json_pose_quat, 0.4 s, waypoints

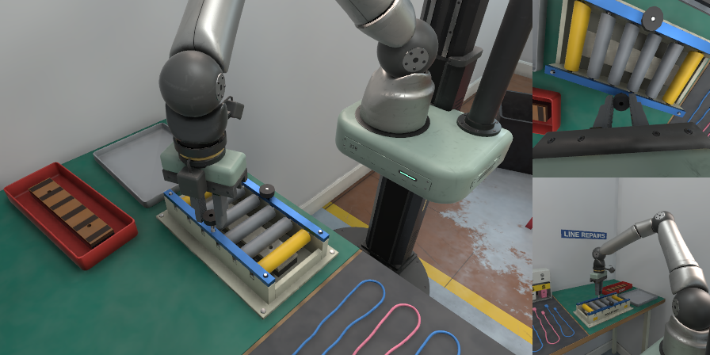R 550 6 91, 0 0 -100, -44 90 0, 24. Base. Camera 786 392 539, -52 -57 -64, -73 68 -1
{"arm": {"position": [0.550, 0.006, 0.091], "rotation": [0.001, 0.223, -0.975, -0.001], "gripper": 0.024}, "base": [0.000, 0.000, 0.000]}

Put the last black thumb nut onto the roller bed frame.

{"arm": {"position": [0.550, 0.006, 0.087], "rotation": [0.002, 0.223, -0.975, -0.001], "gripper": 0.000}}
